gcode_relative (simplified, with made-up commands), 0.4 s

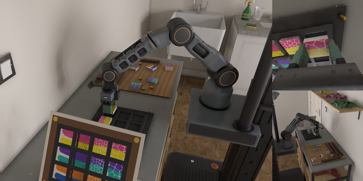R 546 211 53, 0 0 -100, 1 -100 0, 51. Base. Camera 221 1071 737, 19 -82 -54, -97 -25 4

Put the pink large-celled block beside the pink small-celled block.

G91 G1 X-0.1 Y0.4 Z-12.3 A0.0 B0.0 C0.0 S41.3
